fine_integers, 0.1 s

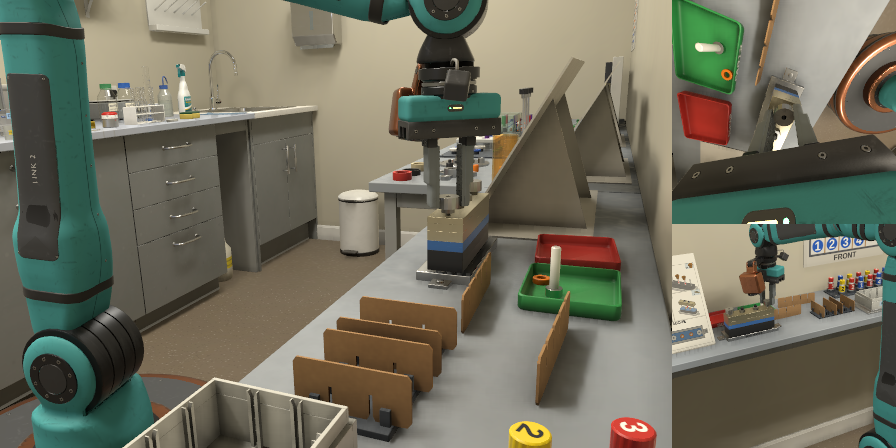R 530 307 104, 0 0 -100, -56 -83 0, 26. Camera 952 -253 244, -73 65 -24, 67 74 -4
52985,30653,10352,-30023,9179,4,2611

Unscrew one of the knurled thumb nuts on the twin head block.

53032,30653,10313,-30545,7300,15,2017
